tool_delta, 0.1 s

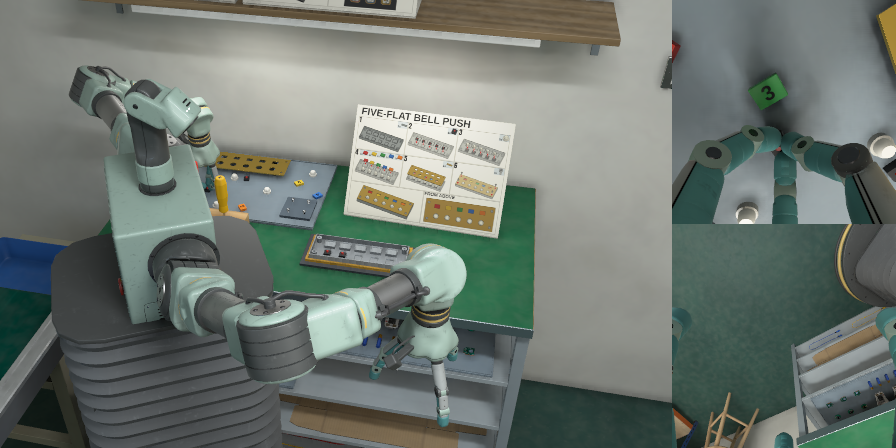R 147 977 872, 0 100 0, -30 0 96, 142, tips 0 -82 147, 71 41 147, -71 41 147. L -363 1224 1828, 3 99 10, 23 -10 97, 5, tips 0 6 146, 11 -5 147, -12 -6 147. Base. Camera 1254, 0 60 80, 100 0 0

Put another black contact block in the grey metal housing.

R500500500500500500500 L500500500500500500495t500500499i494503497m506502497 B500500500
